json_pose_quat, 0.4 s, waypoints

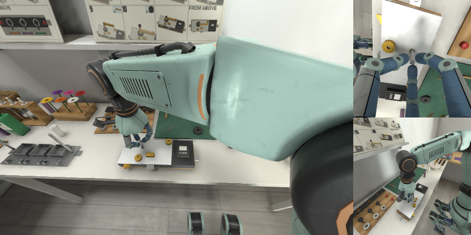R 342 361 101, 1 1 -100, 97 -25 1, 13, tips 0 -14 146, 13 7 147, -12 8 146. Base. Head 3 45. Camera 103 214 468, 70 3 -71, 5 -100 0
{"arm": {"position": [0.342, 0.361, 0.101], "rotation": [0.000, -0.792, -0.610, -0.009], "gripper": 0.013, "thumb": [0.000, -0.014, 0.146], "index": [0.013, 0.007, 0.147], "middle": [-0.012, 0.008, 0.146]}, "base": [0.000, 0.000, 0.000], "head": [0.046, 0.791]}

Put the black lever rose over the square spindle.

{"arm": {"position": [0.342, 0.361, 0.111], "gripper": 0.014, "thumb": [0.000, -0.015, 0.146], "middle": [-0.013, 0.008, 0.147]}}
